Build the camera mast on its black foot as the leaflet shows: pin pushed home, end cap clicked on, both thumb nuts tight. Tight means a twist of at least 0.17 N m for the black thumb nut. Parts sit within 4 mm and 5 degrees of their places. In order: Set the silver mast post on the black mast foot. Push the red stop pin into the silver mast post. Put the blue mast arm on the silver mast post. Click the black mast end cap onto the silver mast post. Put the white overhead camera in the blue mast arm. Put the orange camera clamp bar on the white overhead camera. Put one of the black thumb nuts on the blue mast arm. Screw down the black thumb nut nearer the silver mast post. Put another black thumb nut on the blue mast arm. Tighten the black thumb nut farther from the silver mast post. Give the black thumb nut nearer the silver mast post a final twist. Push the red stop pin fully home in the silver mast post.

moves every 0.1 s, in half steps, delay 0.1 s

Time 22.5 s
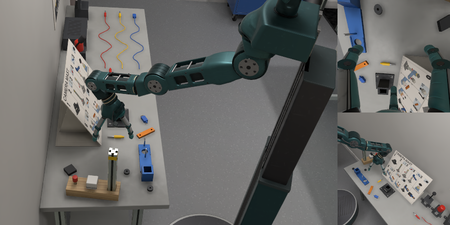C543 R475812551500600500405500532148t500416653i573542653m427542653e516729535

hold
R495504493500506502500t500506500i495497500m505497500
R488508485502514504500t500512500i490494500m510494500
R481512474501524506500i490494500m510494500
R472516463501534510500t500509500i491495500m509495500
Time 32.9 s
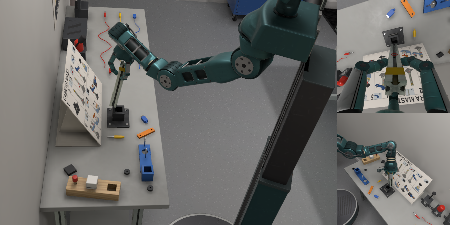C543 R478777601489599499443493418025t500479652i522513651m486508651e528735549

R494500495502472478500t501524487i474477481m517487489
R496502498502480486500t501524487i474477481m517487489
R498510498501490494500t501524487i474477480m517487489
R500512498t501524487i474477480m517487489
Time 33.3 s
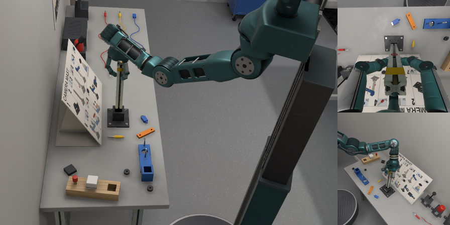C543 R478778600503600500458501409025t500479652i522513651m486508651e524731549

R500508500500500500500t501524487i474477480m516487489
Rt501524487i474477480m516487489
R500498500t501524487i474477480m516487489
Rt501524487i474476480m516487489
Rt501524487i474476480m516487489
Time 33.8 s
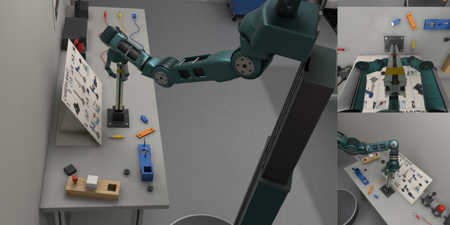C543 R477779600503600500459501409025t500479652i522513651m486508651e524731548

Rt501524487i474476480m516487489
Rt501524487i474476480m516487490
Rt501524487i474476480m515487490
Rt501524487i474476480m515487490
R500500500t501524487i474476480m515487490
R500504498t501524487i474476480m515487490
R500506498t501524487i474476480m515487490
R500510500t501524487i474476480m515487490
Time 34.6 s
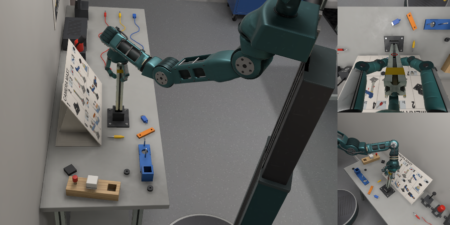C543 R477780600503600500459501409025t500479652i522513651m485508651e524731548

R500510500t501524488i474476480m515487491
R500510500t501524488i474476480m515487491
R500510500t501524488i474475480m514487491
R500510500t501524487i475475480m514487491
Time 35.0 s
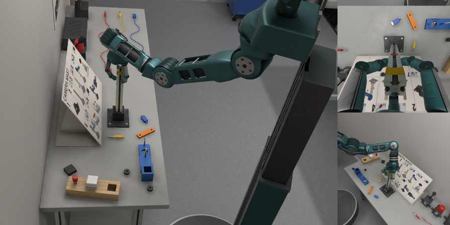C543 R477782600503600500459501409025t500479652i522513651m485508651e524731548

R502510498t501524487i475475480m514487491
R502510498t501524487i475475480m514487491
R500510500t501524487i475475480m514487491
R500510500t501524487i475475480m514488491
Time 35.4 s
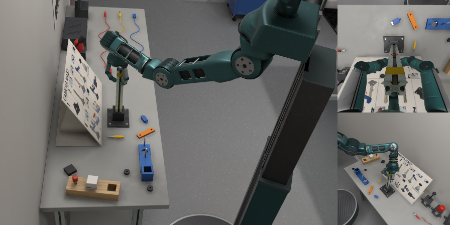C543 R477785600503600500459501409025t500479652i522513651m485508651e524732548

R500508500t501524487i475475480m514488491
R502510498t501524487i475475480m514488491
R500510498t501524487i475475480m513488491
R500510500t501524487i475475480m513488491
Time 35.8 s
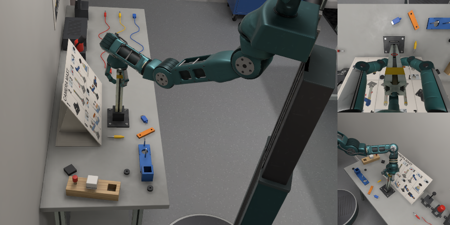C543 R477787600503600500459501409025t500479652i522513651m485508651e524732548

R500508500t501524486i475475479m513488491
R502510500t501524487i475475480m513488492
R502510500t501524487i475475479m513488491
R500510500t501523488i475475480m513488492
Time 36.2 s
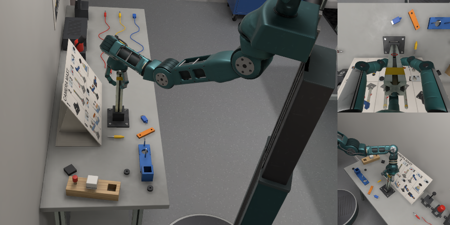C543 R477790600503600500459501409025t500479652i522513651m485508651e524732548

R500508500t501523488i475474480m513488492
R500510498t501523488i475474480m513488492
R500510498t501523488i475474480m512488492
R500510500t501523488i475474480m512488492
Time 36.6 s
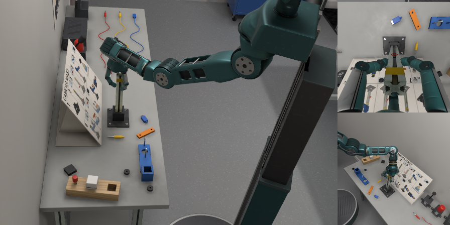C543 R477792600503600500459501409025t500479652i522513651m485508651e524732548

R500510500t501523488i475474480m512488492
R502510500t501523488i475474480m512488492
R502506500t501523488i475475480m512488492
Rt501523488i475475480m512488492
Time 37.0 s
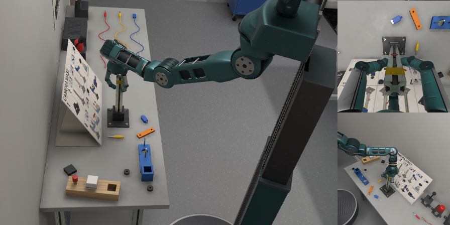C543 R477794600503600500459501409025t500479652i522513651m485508651e524731548

Rt501523487i475475480m512487492
Rt501523488i475475480m512487492
Rt501523487i475475480m512487492
Rt501523487i476475480m512487492
Rt501523487i476475480m512487492
R500504498t501523487i476475480m512487492
Rt501522488i475477481m512490492
Rt501511495i487489493m505494497
R502500500t500499500i500500501m500500501
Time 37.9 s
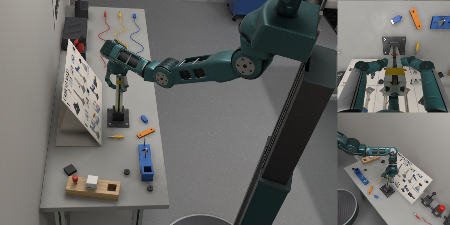C543 R477794600503600500459501409025t500479651i522513651m485508651e524731548

R502498502i501500500m499500500
Rt500499500i501501500m499501500
Rt500499499i501501499m498501499
Rt500497500i502501500m497502500
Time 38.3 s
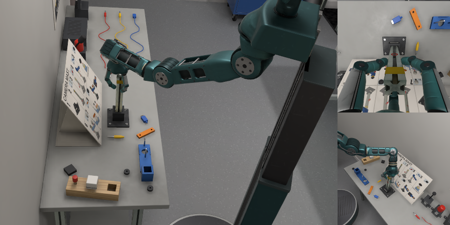C543 R477794600503600500459501409030t500476652i524514651m484509651e524731548

Rt500492500i507504500m490506500
Rt500492501i508504501m490506501
Ri506503501m492505501
Ri501501501
